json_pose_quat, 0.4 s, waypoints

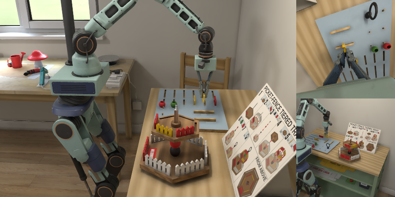R 583 15 124, 1 0 -100, -100 3 -1, 6. Base. Camera 446 -1336 701, -9 91 -41, 100 9 -2
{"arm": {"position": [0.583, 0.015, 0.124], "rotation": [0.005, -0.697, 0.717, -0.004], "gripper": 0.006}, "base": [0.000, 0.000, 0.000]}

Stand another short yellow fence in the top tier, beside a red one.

{"arm": {"position": [0.562, -0.123, 0.166], "rotation": [-0.004, -0.694, 0.720, -0.012], "gripper": 0.000}}
